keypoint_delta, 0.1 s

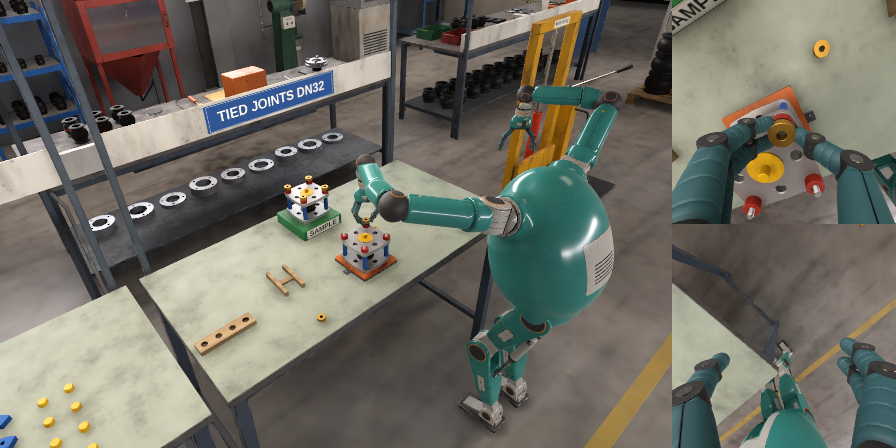R 751 891 1823, 1 100 0, 100 -1 -3, 121, tips 0 -70 145, 12 68 146, -12 68 147. L 69 970 1418, 0 100 0, 98 0 19, 19, tips 0 18 144, 12 -19 145, -12 -18 146. Base. Camera 1111, -3 57 82, 100 5 0

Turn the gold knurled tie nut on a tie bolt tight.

R500500500504500499495500500t500500500i500499500m500500500 L499499498485500487516500516t500477489i500519493m500518493 B500500500
